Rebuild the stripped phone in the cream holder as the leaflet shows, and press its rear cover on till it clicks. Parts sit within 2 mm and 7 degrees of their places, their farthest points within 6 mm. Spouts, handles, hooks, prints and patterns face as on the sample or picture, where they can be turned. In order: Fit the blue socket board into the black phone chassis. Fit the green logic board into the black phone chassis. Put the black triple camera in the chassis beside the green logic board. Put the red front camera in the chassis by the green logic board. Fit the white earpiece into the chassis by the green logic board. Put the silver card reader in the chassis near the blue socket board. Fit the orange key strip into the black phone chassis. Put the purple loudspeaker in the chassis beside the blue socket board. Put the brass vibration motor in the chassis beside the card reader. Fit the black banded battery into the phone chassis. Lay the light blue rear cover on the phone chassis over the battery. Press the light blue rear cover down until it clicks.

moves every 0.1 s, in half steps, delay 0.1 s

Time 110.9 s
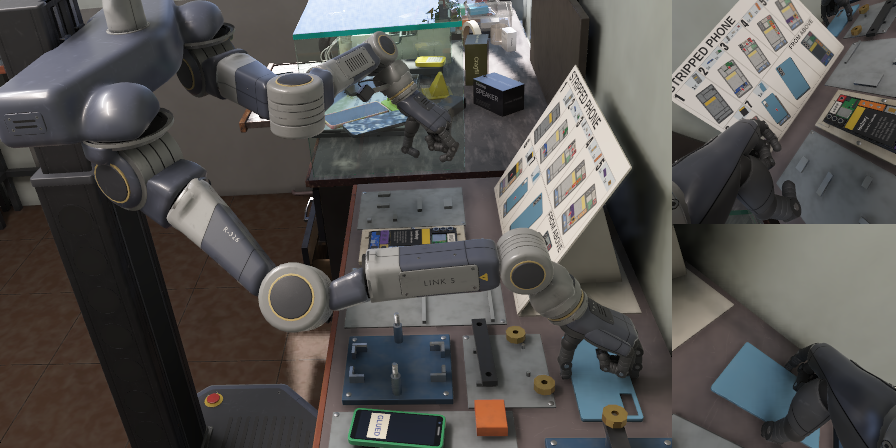C531 R574687443500600500600500490053t515500624i515592625m506544575r490540566l479539559e470643445 L528664575500600500414500551027t516483606i516424608m506457574r490460566l479461560e470607526

Rt500504501m500500497
Rr500500498l500500498
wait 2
R496502501
R496500501
R497498499
R497494499
R497486502m500500499r500500499l501501500
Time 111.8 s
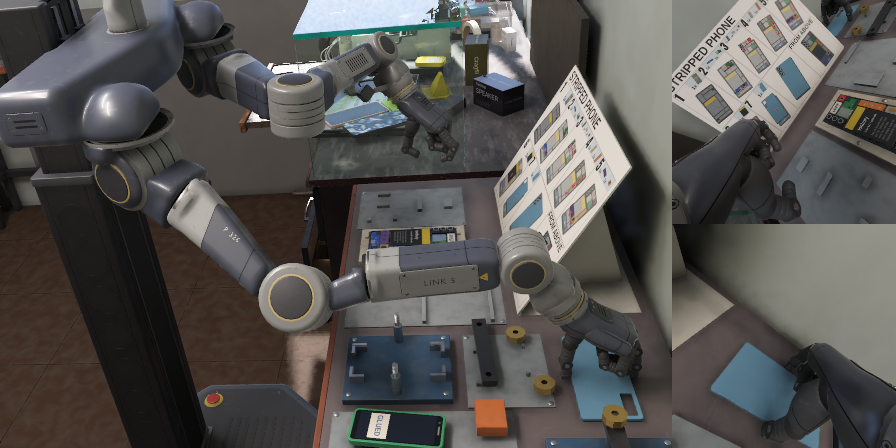C531 R574687443500600500600500490052t515500624i515592625m506544572r490540564l478539557e470643445 L528664575500600500414500551027t516483606i516424608m506457574r490460566l479461560e470607526

R497478502
R497466502
R492456505500498500500
R468460516500494500500
R443470530500486500500
